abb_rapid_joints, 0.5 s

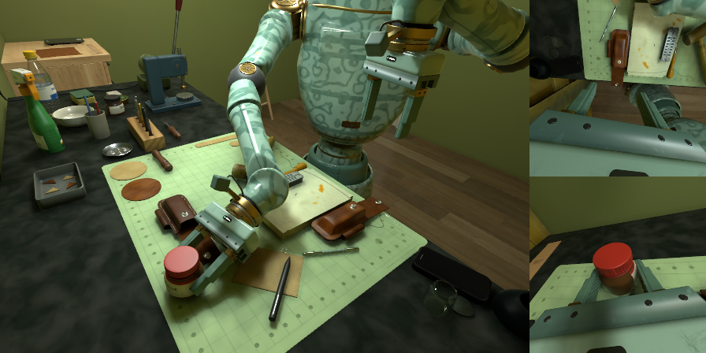R joints 84 15 -99 41 23 -66 -55, 806 -305 27, 79 -51 -34, -54 -84 0, 60. L joints 103 1 -67 66 135 -143 -115, 573 -8 225, 0 0 -100, -81 -59 0, 72. Torso joints 206. Camera 1078 -140 421, -82 -13 -56, -17 98 3
T_ROB_R: MoveAbsJ [83.5,15.4,-98.6,41.3,22.8,-66.0,-54.9], vmax, fine, tool0;
T_ROB_R: g_MoveTo 59.6;
T_ROB_L: MoveAbsJ [103.2,1.2,-66.7,66.3,134.9,-142.8,-115.1], vmax, fine, tool0;
T_ROB_L: g_MoveTo 72.3;
Set_torso [205.8];

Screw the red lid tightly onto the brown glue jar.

T_ROB_R: MoveAbsJ [83.5,15.4,-98.6,41.2,22.7,-65.9,-54.8], vmax, fine, tool0;
T_ROB_R: g_MoveTo 81.6;
